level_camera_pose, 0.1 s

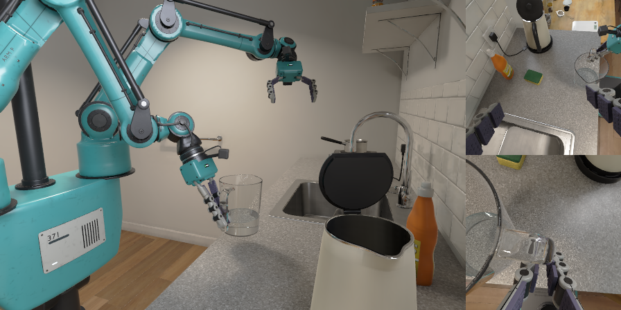R -32 281 669, 42 88 -21, -48 2 -88, 9. L 192 -8 906, 0 73 -68, -100 0 0, 116. Camera 398, 0 18 98, 100 2 0
R492570417542588479452502412009 L548498476500573432400500500116

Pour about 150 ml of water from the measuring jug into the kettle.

R491564412543588480451504413000
